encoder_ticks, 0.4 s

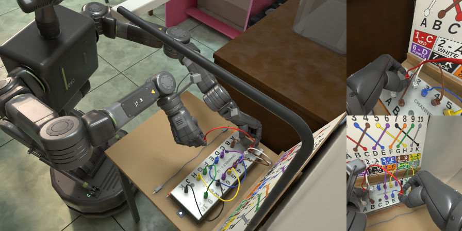R joints 117 22 -103 99 58 -88 147, 612 -67 169, 44 29 -85, 54 -84 0, 2, tips 16 35 124, 16 57 126, 7 45 63, -10 43 56, -22 42 51. L joints 91 12 -84 57 41 -60 105, 761 39 69, 32 -42 -85, -79 -61 0, 0, tips 16 -36 124, 18 -57 126, 6 -45 62, -10 -43 56, -22 -42 51. Torso joints 176. Base. Camera 714 -543 900, -24 57 -79, 92 39 0
3375,2294,871,3176,2705,1041,3722,2,16,35,124,16,57,126,7,45,63,-10,43,56,-22,42,51,3080,2179,1097,2701,2509,1369,3246,0,16,-36,124,18,-57,126,6,-45,62,-10,-43,56,-22,-42,51,176,0,0,2048

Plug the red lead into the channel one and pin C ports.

3375,2294,872,3174,2705,1042,3720,0,16,43,122,17,49,123,7,45,63,-11,42,56,-21,41,52,3074,2179,1095,2706,2503,1366,3252,0,18,-62,113,21,-30,113,6,-45,62,-11,-43,56,-22,-42,51,176,0,0,2048
